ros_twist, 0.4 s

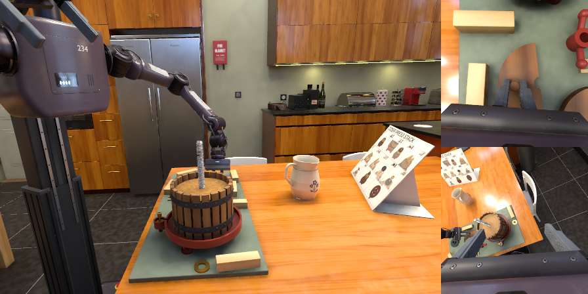R 441 -223 1352, 55 29 -78, 20 -96 -21, 110. L 426 366 828, 15 -41 -90, -94 -34 0, 17. Base. Camera 854 -511 1265, -41 88 -25, 91 41 -3

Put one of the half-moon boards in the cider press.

right_twist: {linear: {x: 0.000, y: 0.000, z: 0.000}, angular: {x: 0.00, y: 0.00, z: 0.00}}
right_gripper: {position: 0.110}
left_twist: {linear: {x: 0.001, y: -0.001, z: 0.019}, angular: {x: 0.00, y: 0.00, z: 0.00}}
left_gripper: {position: 0.000}
cmd_vel: {linear: {x: 0.000, y: 0.000}, angular: {z: 0.000}}
